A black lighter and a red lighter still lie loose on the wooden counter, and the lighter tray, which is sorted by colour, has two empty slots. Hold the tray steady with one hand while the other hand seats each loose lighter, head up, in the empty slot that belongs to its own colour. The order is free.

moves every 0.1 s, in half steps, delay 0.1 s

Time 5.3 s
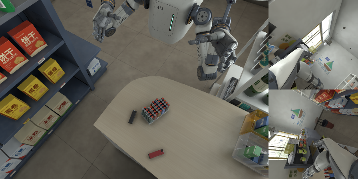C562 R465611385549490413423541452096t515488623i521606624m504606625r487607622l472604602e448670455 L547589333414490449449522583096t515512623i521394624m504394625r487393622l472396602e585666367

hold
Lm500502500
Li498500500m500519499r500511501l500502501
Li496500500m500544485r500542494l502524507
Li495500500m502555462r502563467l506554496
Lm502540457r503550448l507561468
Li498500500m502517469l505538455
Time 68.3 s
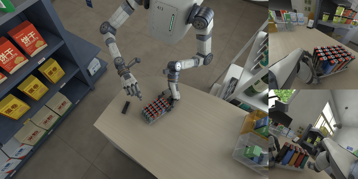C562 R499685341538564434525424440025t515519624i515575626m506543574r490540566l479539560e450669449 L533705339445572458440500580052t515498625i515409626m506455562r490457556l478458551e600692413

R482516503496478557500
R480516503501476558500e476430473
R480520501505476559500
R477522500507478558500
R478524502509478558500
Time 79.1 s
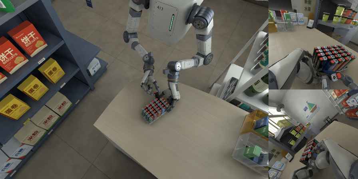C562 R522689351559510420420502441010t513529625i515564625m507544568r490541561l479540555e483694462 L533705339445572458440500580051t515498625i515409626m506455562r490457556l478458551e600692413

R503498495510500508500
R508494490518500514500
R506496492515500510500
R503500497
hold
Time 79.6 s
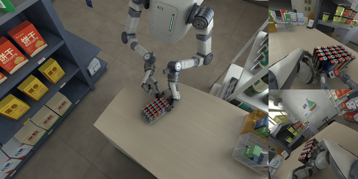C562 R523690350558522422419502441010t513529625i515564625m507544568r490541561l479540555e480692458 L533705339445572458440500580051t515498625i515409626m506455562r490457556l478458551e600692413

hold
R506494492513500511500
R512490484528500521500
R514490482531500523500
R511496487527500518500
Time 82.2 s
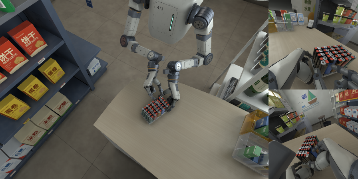C562 R526691346552550430419502441031t514515625i515579626m507543570r490541562l479540557e480687445 L533705339445572458440500580052t515498625i515409626m506455562r490457556l478458551e600692413

Rt501496500r500499503l500500502
hold
R501500502t501498500
Rt501498499r500500501l500499501
Rm500500501
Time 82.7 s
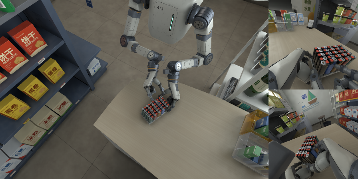C562 R526691346552550430419502441035t515513625i515582625m507544574r490540565l478540558e480687445 L533705339445572458440500580052t515498625i515409626m506455562r490457556l478458551e600692413

hold
Rt500497500
hold
R499500502
R495498505
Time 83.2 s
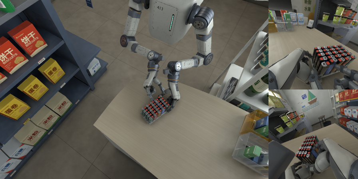C562 R526691346552550430419502441036t515512624i515582625m507544574r490540566l478539559e480688445 L533705339445572458440500580052t515498625i515409626m506455562r490457556l478458551e600692413

R492498510
R488498518
R485496521
R483492521501502502500t499500500e479498514
R479486524t500501500
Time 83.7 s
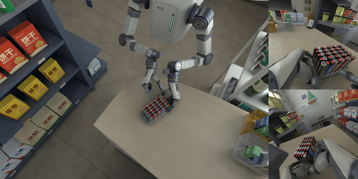C562 R522690351551550430419502442038t515510624i515582625m507544574r490540566l478539559e476688449 L533705339445572458440500580052t515498625i515409626m506455562r490457556l478458551e600692413

R472476534
R462468545500502500500t500501500
R455460549
R452456552500502500500e453486535
R460462544500500500500e456482528
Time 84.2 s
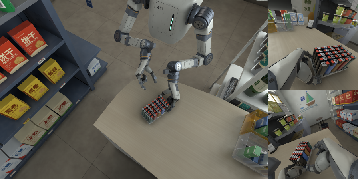C562 R513682361550550430418502443037t515511624i515582625m507544574r490540566l478539559e469687455 L533705339445572458440500580052t515498625i515409626m506455562r490457556l478458551e600692413

R468470535
R478480525500498500500
R486488516500496500500
R493494506
hold
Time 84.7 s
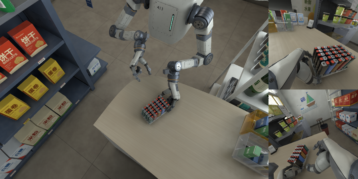C562 R506676369551550430419502441037t515511624i515582625m507544574r490540566l478539559e460683462 L533705339445572458440500580052t515498625i515409626m506455562r490457556l478458551e600692413

R500500500
hold
Lt500488500i501512500
Lt500496500i500504500
Lt500501500i500499500
Lt500503500i500497500
Lt500505500i500495500
Lt500512498i500487498m500501505r500502504l500501504
Li500489498m500502507r500501503l500501503
Lt500507499i500494499m500502507r500502507l501502505
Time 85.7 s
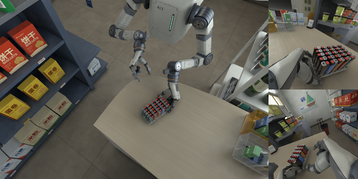C562 R506676369551550430419502441037t515511624i515582625m507544574r490540566l478539559e460683462 L533705339445572458440500580062t515505624i515401625m506455564r490458557l478459551e600692413

Lm500500506r500500504l500500503
Lm500500505r500500504l500499503
Lr500500502l500500502
Lr500500502
hold
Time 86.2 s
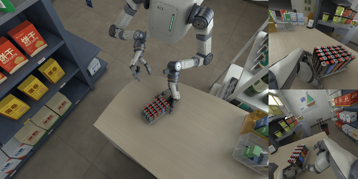C562 R506676369551550430419502441037t515511624i515582625m507544574r490540566l478539559e460683462 L533705339445572458440500580072t515512623i515395624m506457574r490459564l478460558e600692413

Lr500500501l501500501
Lr500501501
L502500499
L502500501r500501501l500501501
L503498503
L505494505
L510486506500502500500
L515474509502502499500
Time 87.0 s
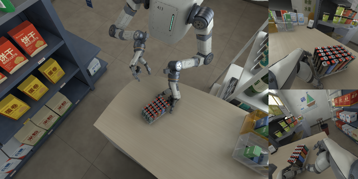C562 R506676369551550430419502441037t515511624i515582625m507544574r490540566l478539559e460683462 L534705340445572458440500580072t515512623i515395624m506457574r490460566l478461559e601692414

L529460507503500495500e521488486
L548450502502496493500e526484481
L572448489501480496500e520490489
L592454480501462498500e507498494
L591466478498452501500e496502499
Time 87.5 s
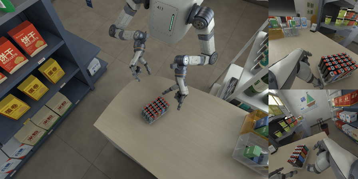C562 R506676369551550430419502441037t515511624i515582625m507544574r490540566l478539559e460683462 L548693339451575455433501574072t515512623i515395624m506457574r490460566l478461559e607689411

L582478480497452503500
L562488486497460503500
L549494489499468502500
L533496491499478502500
L519498495499486502500
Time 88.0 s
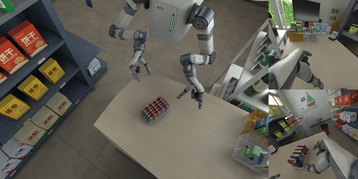C562 R506676369551550430419502441037t515511624i515582625m507544574r490540566l478539559e460683462 L567688335469573439411500546072t515512623i515395624m506457574r490460566l478461559e604690412

L508500498499492502500
hold
hold
L500500500
hold
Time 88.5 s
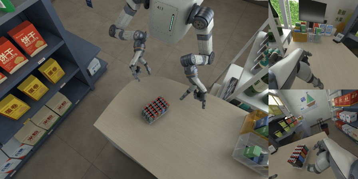C562 R506676369551550430419502441037t515511624i515582625m507544574r490540566l478539559e460683462 L568688334471572437409500541072t515512623i515395624m506457574r490460566l478461559e603691412

hold
hold
hold
hold
hold
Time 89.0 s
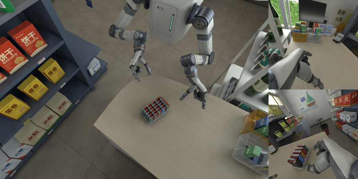C562 R506676369551550430419502441037t515511624i515582625m507544574r490540566l478539559e460683462 L568688334471572437409500541072t515512623i515395624m506457574r490460566l478461559e603691412

done
